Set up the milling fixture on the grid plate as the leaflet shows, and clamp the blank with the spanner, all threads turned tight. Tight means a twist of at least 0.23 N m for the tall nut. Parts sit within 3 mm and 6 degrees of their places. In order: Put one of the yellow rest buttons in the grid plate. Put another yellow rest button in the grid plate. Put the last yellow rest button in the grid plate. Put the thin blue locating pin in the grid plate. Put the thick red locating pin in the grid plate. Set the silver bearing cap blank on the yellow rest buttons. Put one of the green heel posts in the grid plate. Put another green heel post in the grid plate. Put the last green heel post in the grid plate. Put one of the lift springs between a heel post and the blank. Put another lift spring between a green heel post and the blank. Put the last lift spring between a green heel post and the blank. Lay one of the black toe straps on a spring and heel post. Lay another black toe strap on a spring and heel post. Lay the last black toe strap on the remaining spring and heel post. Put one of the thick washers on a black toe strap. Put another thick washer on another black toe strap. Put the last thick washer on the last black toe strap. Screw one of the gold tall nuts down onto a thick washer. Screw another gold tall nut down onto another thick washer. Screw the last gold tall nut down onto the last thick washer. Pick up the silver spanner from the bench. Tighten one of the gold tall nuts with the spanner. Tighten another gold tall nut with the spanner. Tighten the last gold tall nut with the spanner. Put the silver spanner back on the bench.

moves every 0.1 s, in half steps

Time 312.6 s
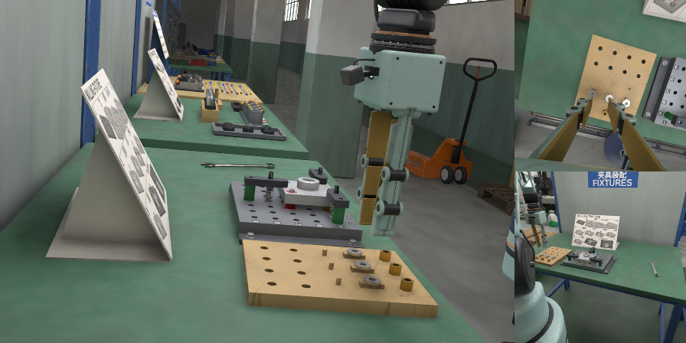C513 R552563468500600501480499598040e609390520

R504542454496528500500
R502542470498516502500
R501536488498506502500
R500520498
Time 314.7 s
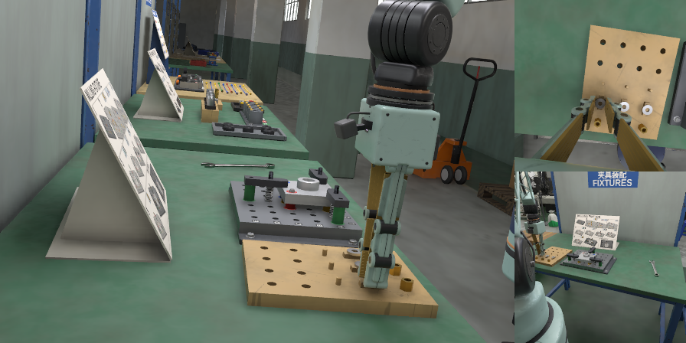C513 R552581461500600500493500600025e604403510

R500500500500500500496
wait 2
R500476502
R498450508
R491428525
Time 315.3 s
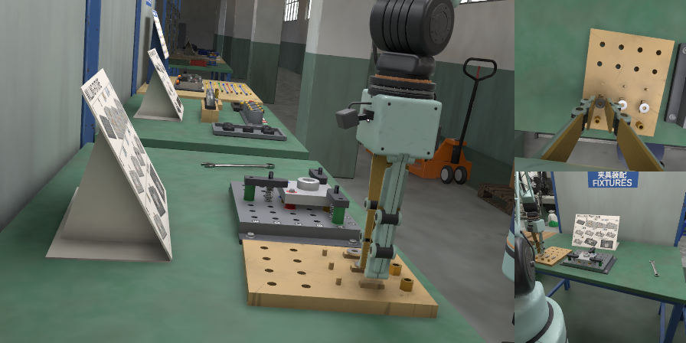C513 R552576461500600500493500600025e605399512

R482424541
R475432563
R470446578
R465464588502498498500
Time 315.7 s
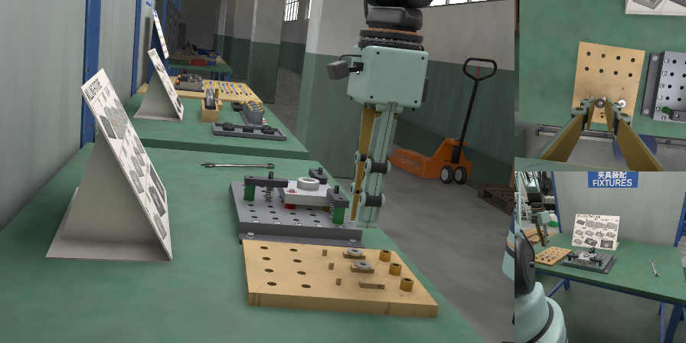C513 R547561474499600499493501600025e607388525

R463472592
R461482594
R461488596
R461492596
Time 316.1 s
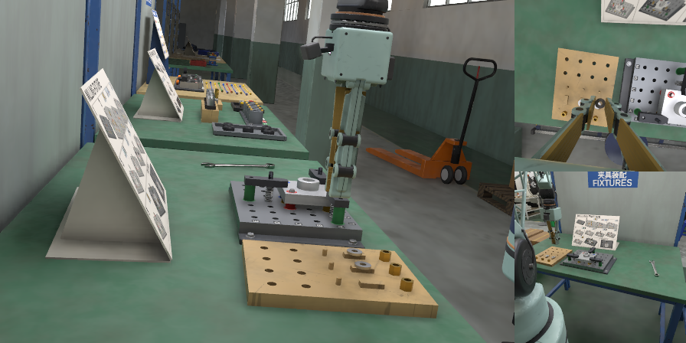C513 R539557494500600499492501600025e603383538

R463496596
R463500594502498502500
R461502596
R461502596
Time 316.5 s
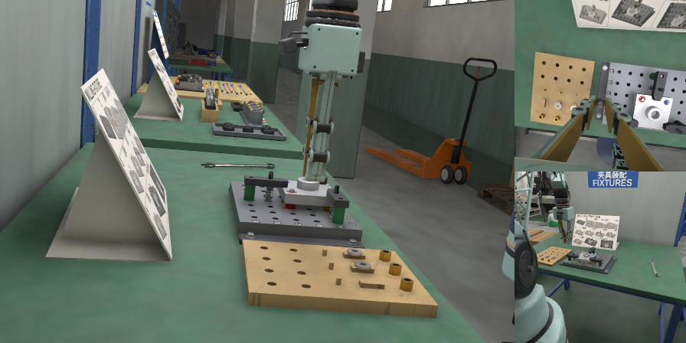C513 R531556515500600498491502600025e599381551

R461502594504500500500
R463502594504498500500
R463504594
R463506594
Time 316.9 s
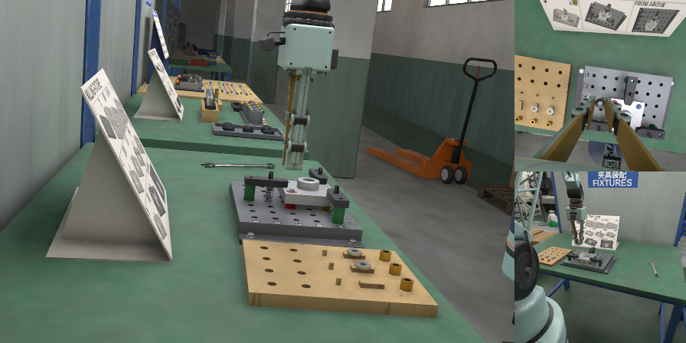C513 R522557536501600499490501600025e593382563

R463508592
R468512578
R475518559
R486524533
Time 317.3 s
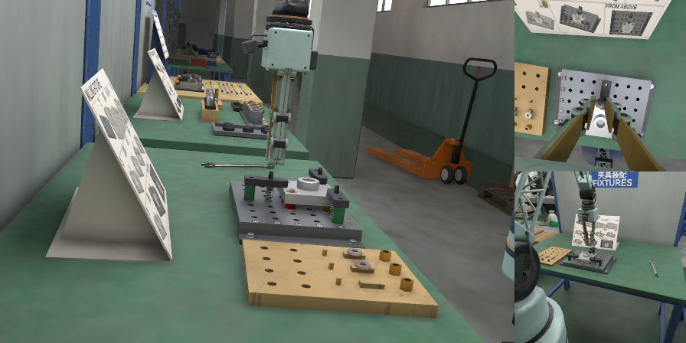C513 R515559553501600499491502600025e588384573

R497526510
R502518500
R502506498502498502500
R500500498
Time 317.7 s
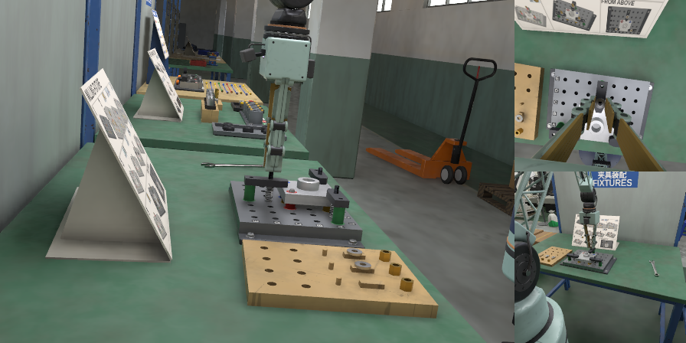C513 R515563554500600500490500599025e586386572

hold
hold
R500504500
R498508500
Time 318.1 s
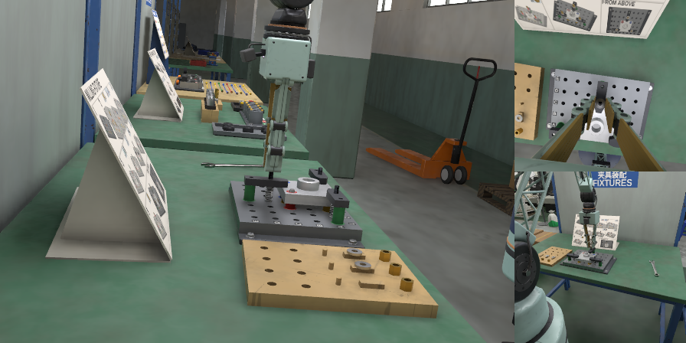C513 R515563554500600500490500599025e586386572

R498510500
R500508500
R502508500
R500510500
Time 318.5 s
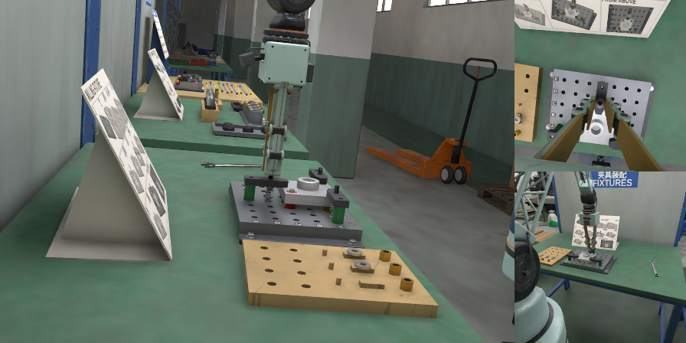C513 R515565554500600500490500599025e585387572

R500510500
R500508500
R500508500
R500508500
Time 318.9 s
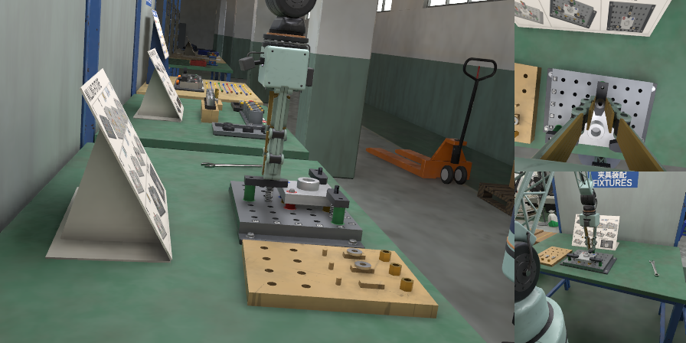C513 R515567554500600500490500599025e583388572

R500506500
hold
hold
R500502500500500500510
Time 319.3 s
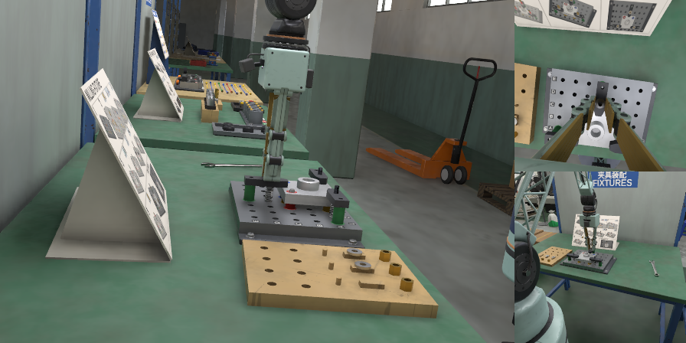C513 R515568554500600500490500599025e583389572

R500502500500500500508
hold
hold
hold
hold
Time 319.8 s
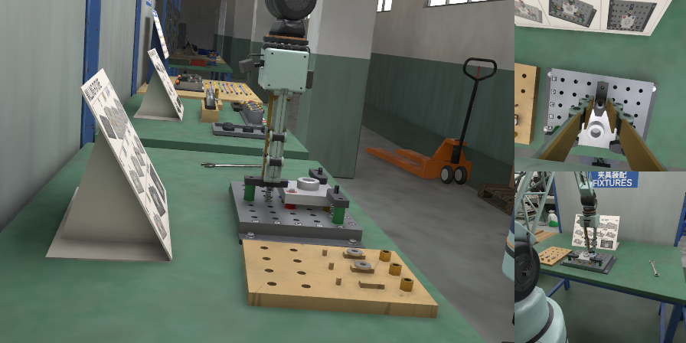C513 R515568554500600500490500599033e583389571

R500476498
R503456490
R518456461
R532474428500502500507
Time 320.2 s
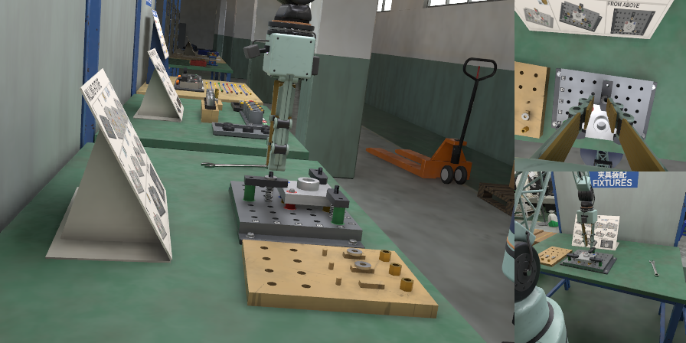C513 R516561551500600500490500599033e588384570

R541486410
R545488405
R545496405
R547498403
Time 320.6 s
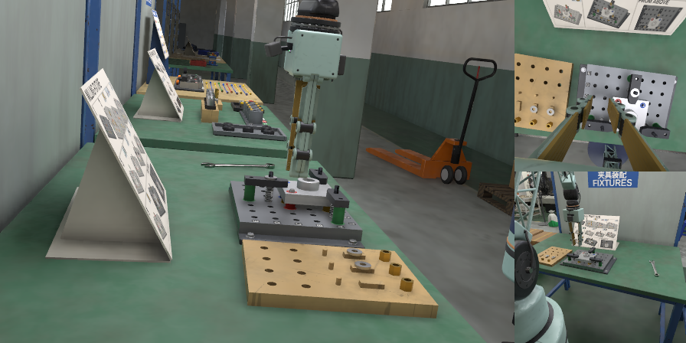C513 R527559528499600501491499600040e595382558

R545498403498502498500
R545500405
R545504405
R545504405
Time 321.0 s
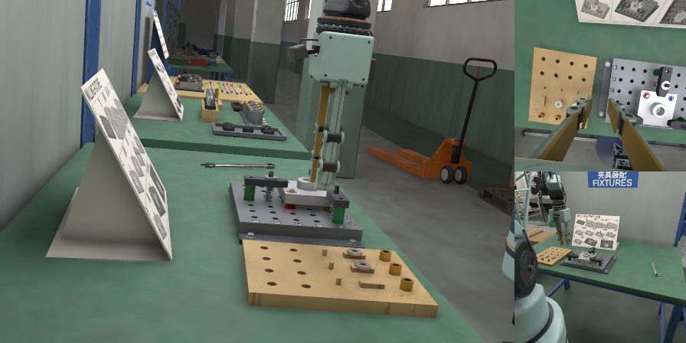C513 R537559507499600501492499600040e601382545

R545508405498502498500
R545512405
R543518406
R541524410496500498500
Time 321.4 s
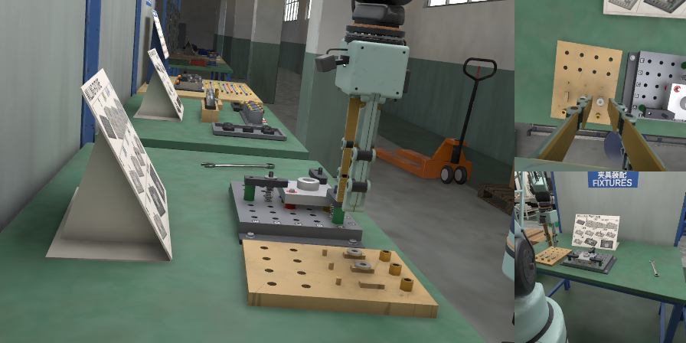C513 R546562487499600502493498600040e606385532

R536538424
R527550440
R514548465
R505538488
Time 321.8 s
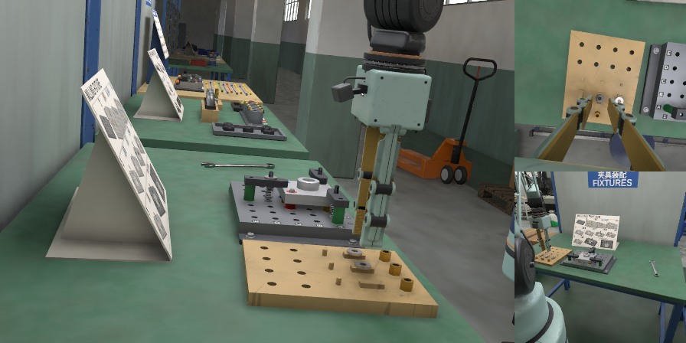C513 R551571476500600502493498600040e606392521

R500520500
hold
R500500502498502500500
hold
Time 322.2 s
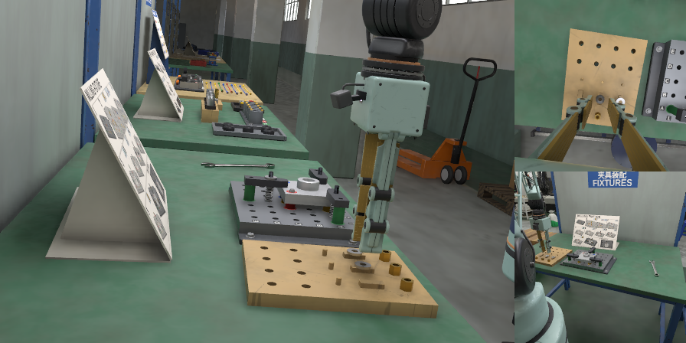C513 R551573476500600500494500600040e605393521

hold
hold
R500514498
R500528498
R498532500
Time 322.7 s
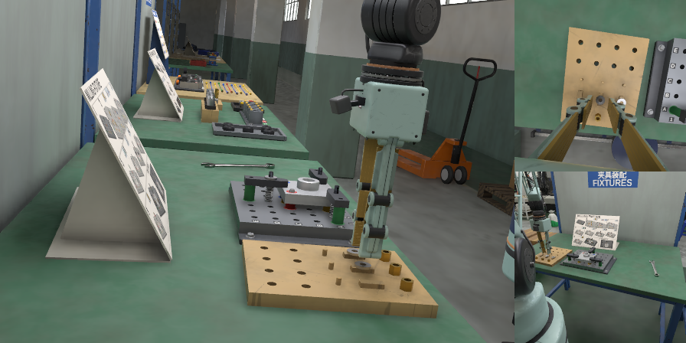C513 R551576476500600500494500600040e603395520

R500526502
R500522500
R500520498
R500510500
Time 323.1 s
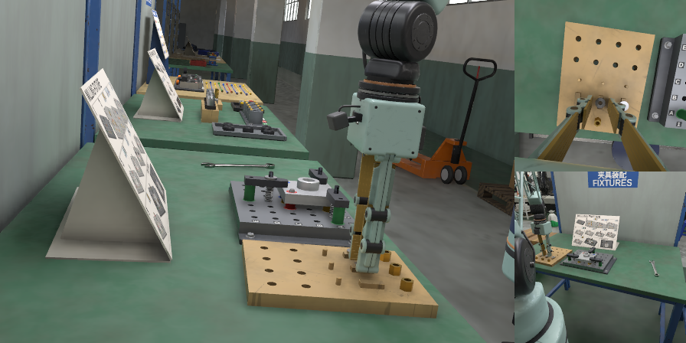C513 R551581476500600500494500600040e601398518

hold
hold
R500500500500500500482
hold
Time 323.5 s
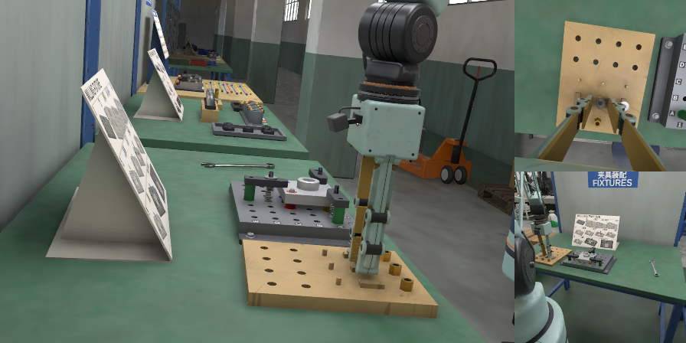C513 R551581476500600500494500600040e601398518

hold
hold
hold
hold
R500476500500500500496
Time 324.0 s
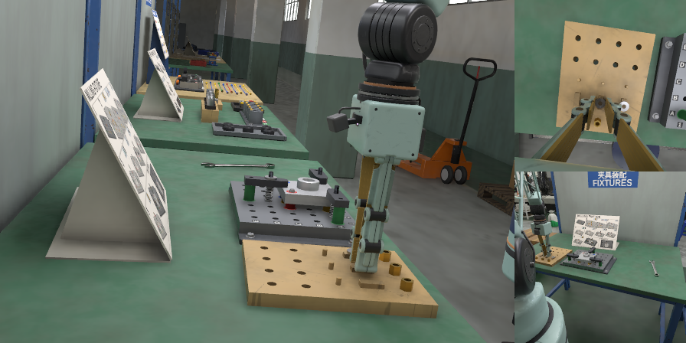C513 R551581476500600500494500600025e601399518

R500450504
R499426518
R496420532
R497424554500498498500
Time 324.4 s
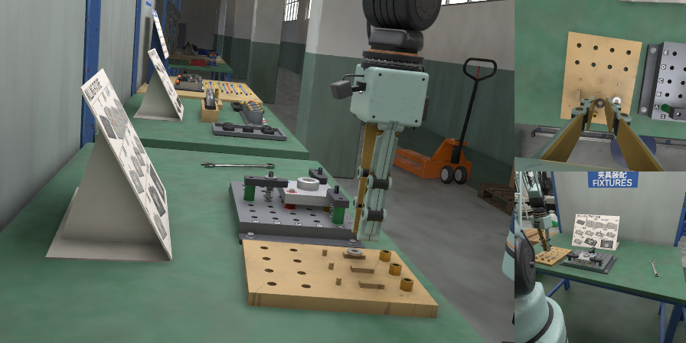C513 R551567479499600500494500600025e606389525

R496438572
R493458587
R493472595504498498500
R491486599
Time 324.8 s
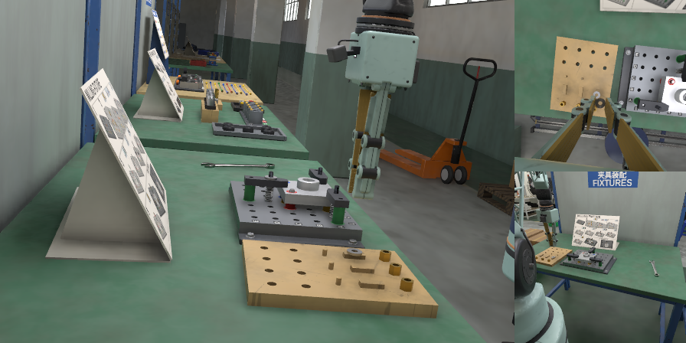C513 R550557497499600498492502600025e609378540

R491496601
R493502601504498498500
R495504600
R493506599504498500500
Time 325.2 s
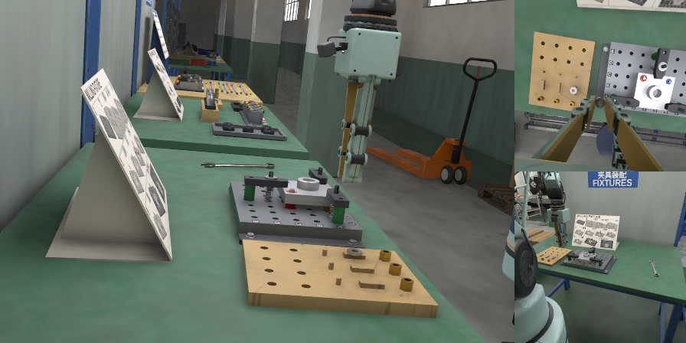C513 R548556519500600498491502600025e607375552

R493510597
R494514580
R495520560
R498526532
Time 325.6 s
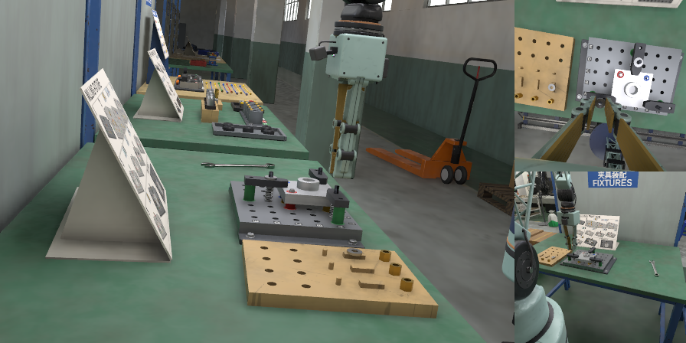C513 R547559536500600499490501600025e604374561

R499528510
R500518500
hold
hold
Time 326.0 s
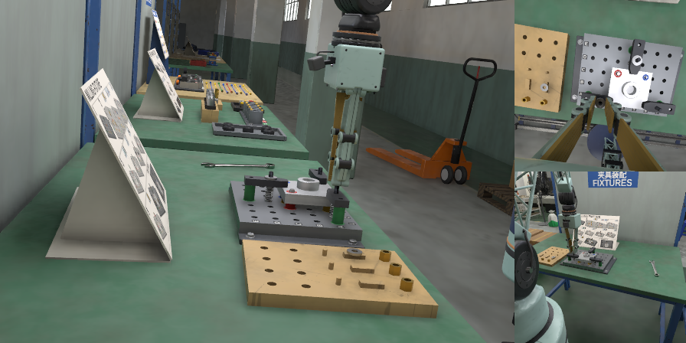C513 R547563537500600500490500600025e601376560

R500502500
hold
hold
R500502500
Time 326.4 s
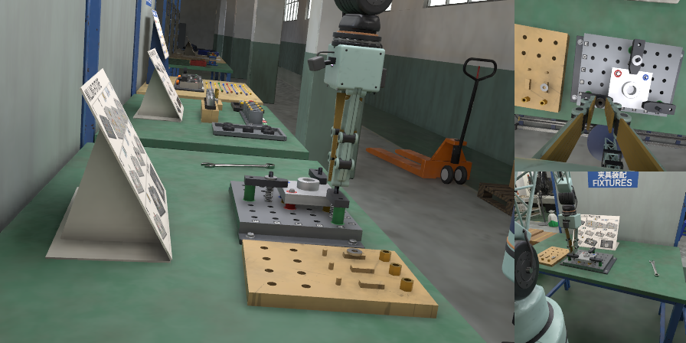C513 R547563538500600500490500600025e601376560

R500504500
R500508500
R500510500
R500510500
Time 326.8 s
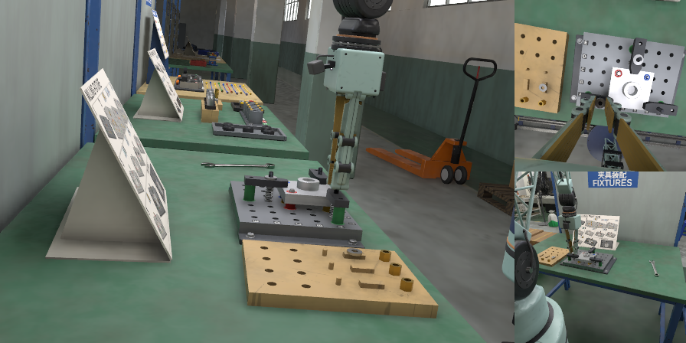C513 R547565538500600500490500600025e600377560

R500508500
R500508500
R500510500
R500510500
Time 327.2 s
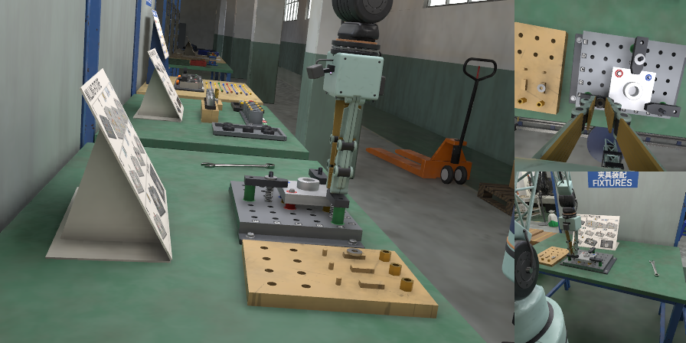C513 R547567537500600500490500600025e599378559

R500508500
R500506500
hold
hold
R500502500500498500510
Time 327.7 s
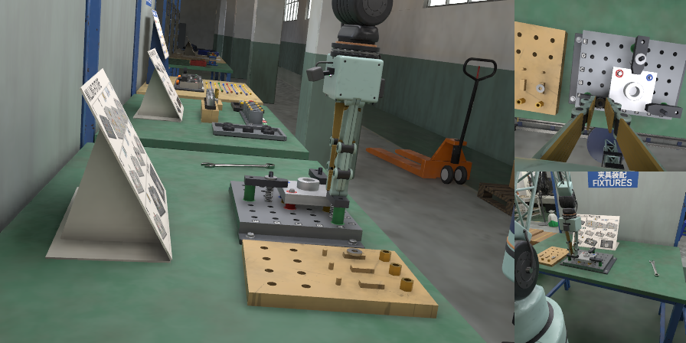C513 R547568537500600500490500600025e598379559

R500502500500498500508
R500502500500500500500
hold
hold
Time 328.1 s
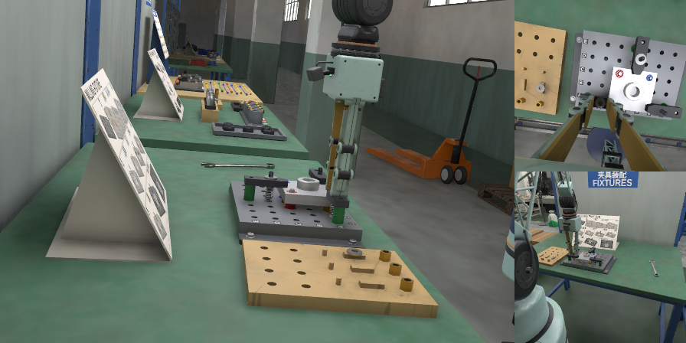C513 R547568538500600500490500599033e598379559

hold
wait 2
R500480500
R502460494
R504458464
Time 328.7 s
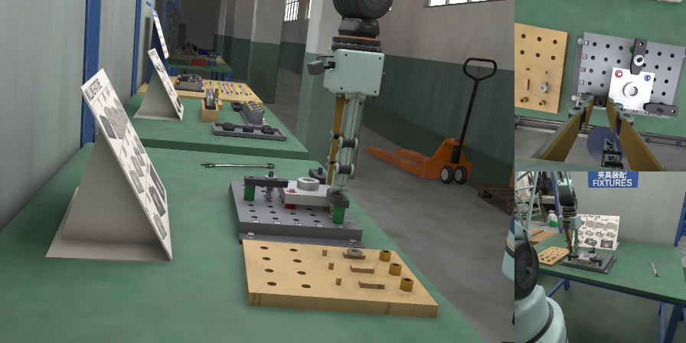C513 R547563537500600500490500599033e601376560

R504472428500502500507
R507486405
R509492401500502500500
R507500400
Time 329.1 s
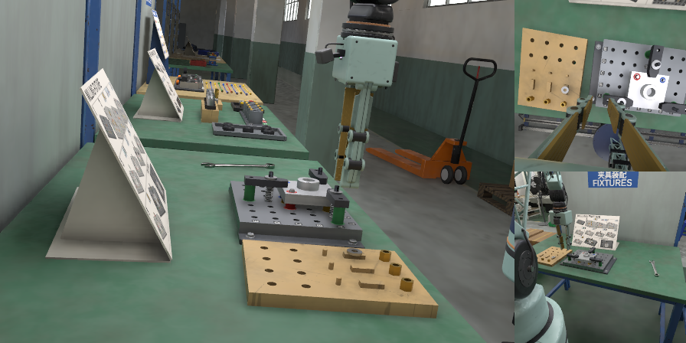C513 R548559519500600501491499600040e606376550

R507506401498502498500
R509514401
R507526405496502500500
R506544426
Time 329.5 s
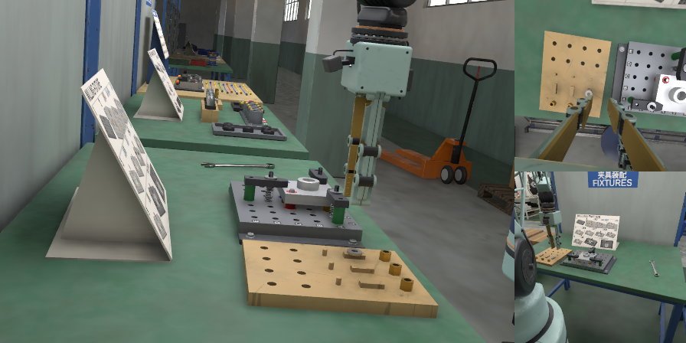C513 R550561500500600502493499600040e606382537

R503554448
R501550474
R502536492
R500518500
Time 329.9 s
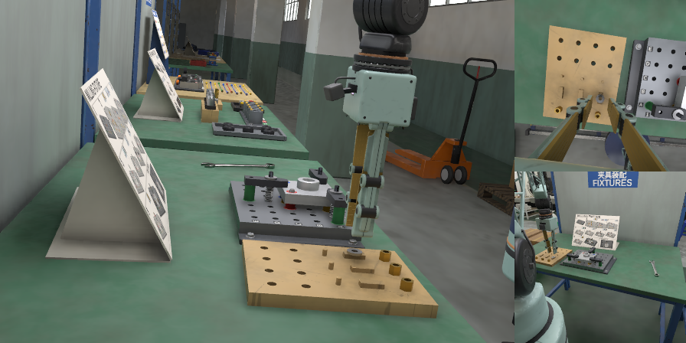C513 R550572491500600501493499600040e603389529

hold
hold
R500500502500502500500
hold
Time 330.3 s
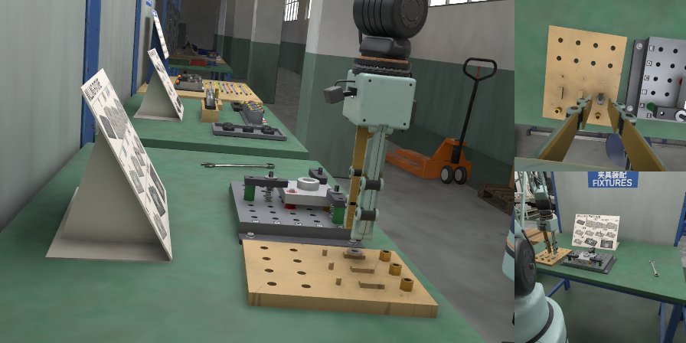C513 R550573491500600500494500600040e602389530

R500500500500500500500
hold
hold
R500514500
R498528498
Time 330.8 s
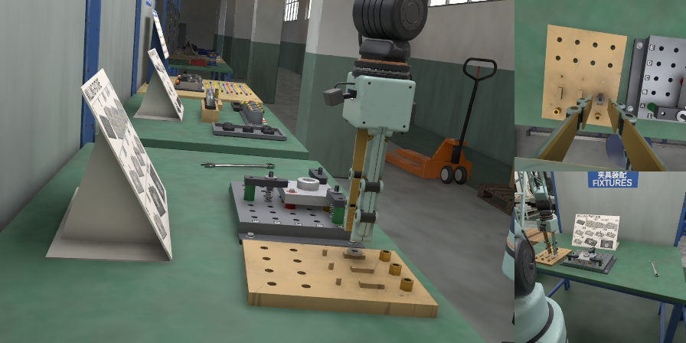C513 R550575491500600500494500600040e602390529

R498534498
R500528500
R500522500
R500518500
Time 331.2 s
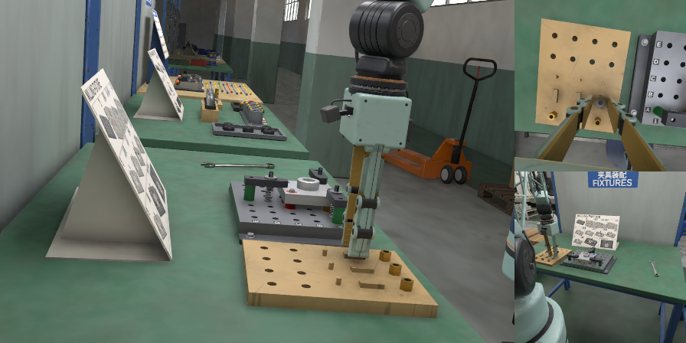C513 R550581491500600500494500600040e599394527

R500510500
hold
hold
R500498500500500500482
hold
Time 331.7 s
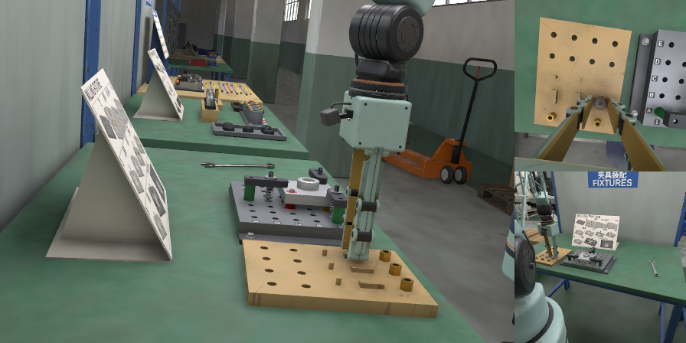C513 R550581491500600500494500600040e598395526

R500500500
hold
hold
hold
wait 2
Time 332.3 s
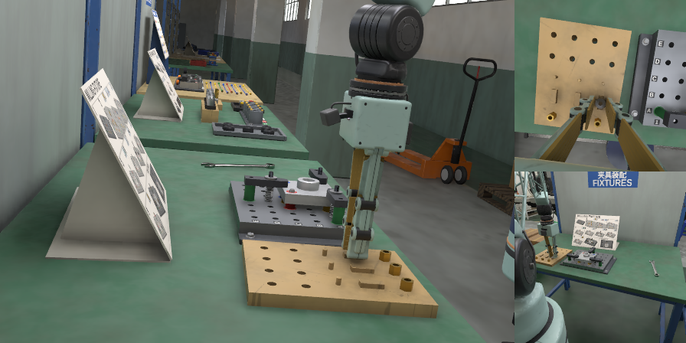C513 R550581491500600500494500600025e598395526

hold
hold
R500500500500500500496
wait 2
R500472502
R500444508
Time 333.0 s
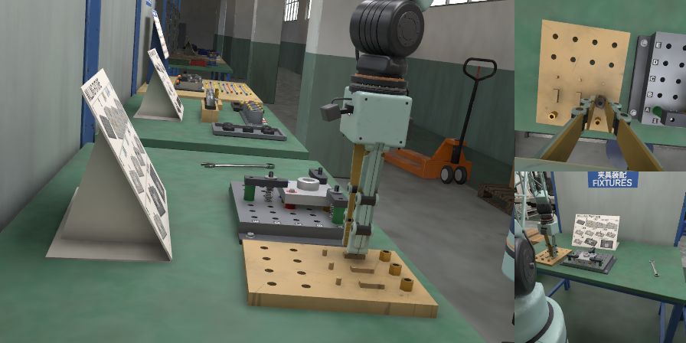C513 R550577491500600500494500600025e599394527

R500420530
R495418552
R492428577
R491446595502498498500
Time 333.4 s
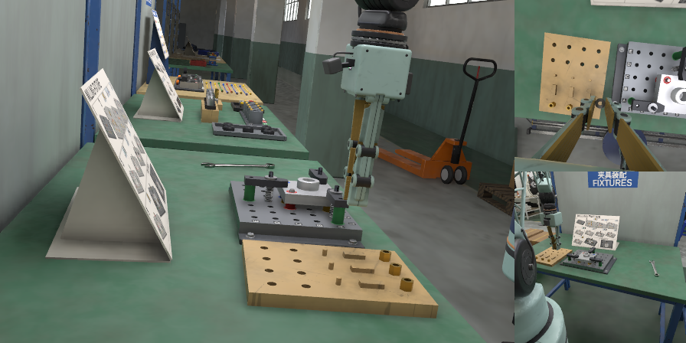C513 R549561504499600499493501600025e606381539

R490466605
R492476609
R490486611
R490492613504498498500
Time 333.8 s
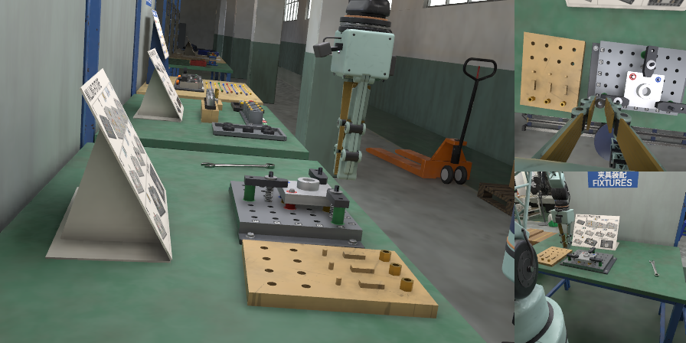C513 R547556527500600498492502600025e606374555

R490496613
R490502611
R490504611
R490504613504498502500
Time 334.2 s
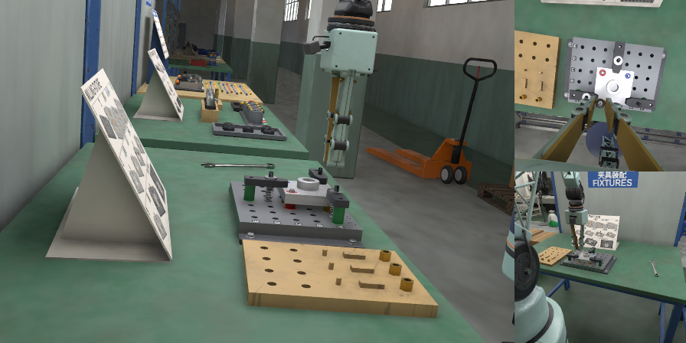C513 R545556551500600498491502600025e604371570

R492506613
R490508611
R491514597
R494518578506498500500
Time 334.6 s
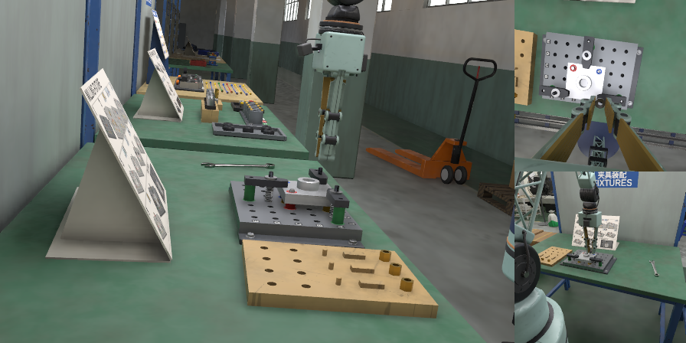C513 R543558573500600498490502600025e601371583

R496526544
R497528516
R498522502504500500500
hold
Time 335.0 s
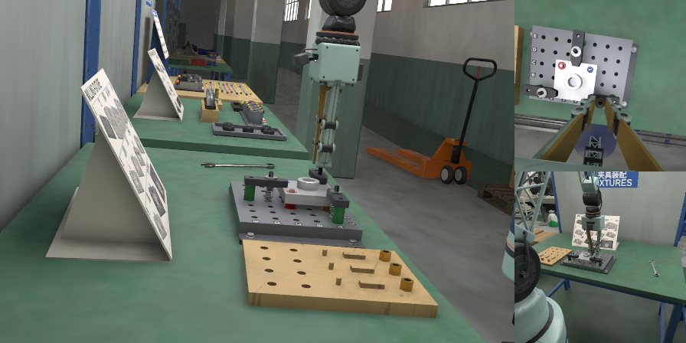C513 R543563577500600500490500599025e597374585

hold
hold
hold
R500504500
R498508500
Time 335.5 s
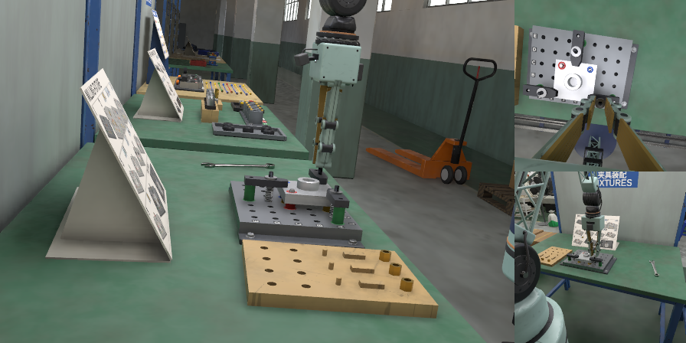C513 R543563577500600500490500599025e597374585

R498510500
R500508500
R500508500
R500510500
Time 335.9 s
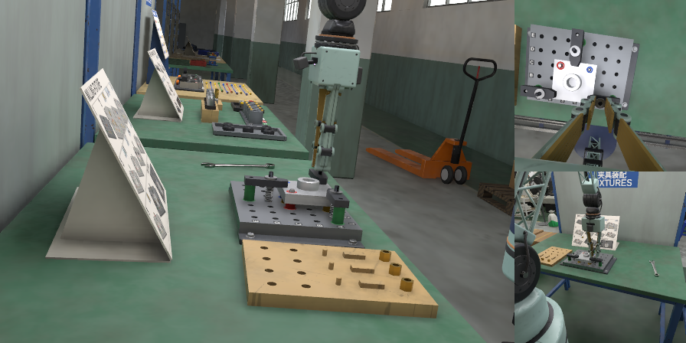C513 R543565577500600500490500599025e595375585

R500510500
R502510500
R502510500
R500508500
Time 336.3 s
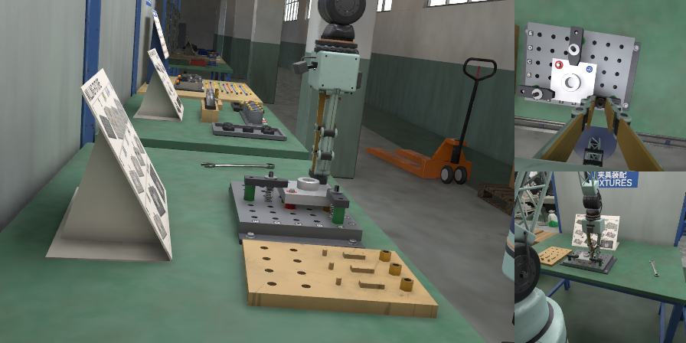C513 R543567577500600500490500599025e594377585

R498504500
hold
hold
R500502500500500500510
R500502500500500500508
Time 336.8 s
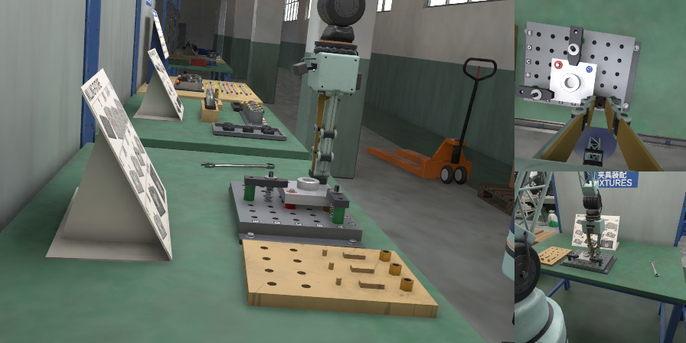C513 R543568577500600500490500599025e593377585

hold
hold
hold
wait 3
R500480498
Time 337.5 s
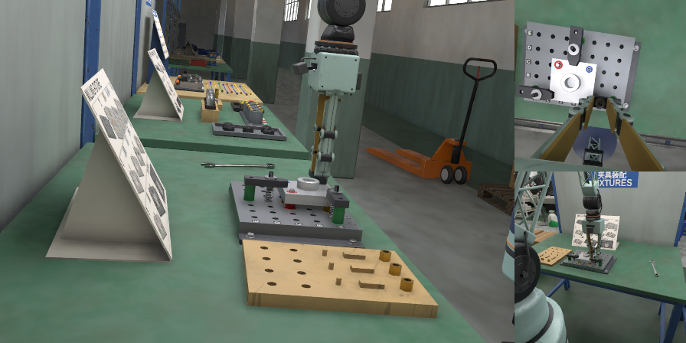C513 R543568577500600500490500599033e593377585

R503458490
R514458455
R520476419500502500497
R523490399
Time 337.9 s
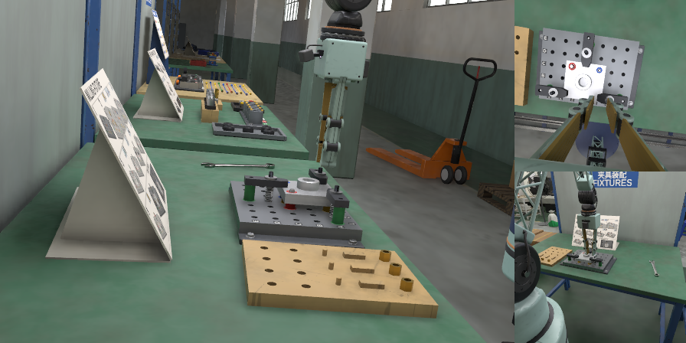C513 R545560568500600500491500600033e600372580

R527492398
R524496397
R526498394
R526500394
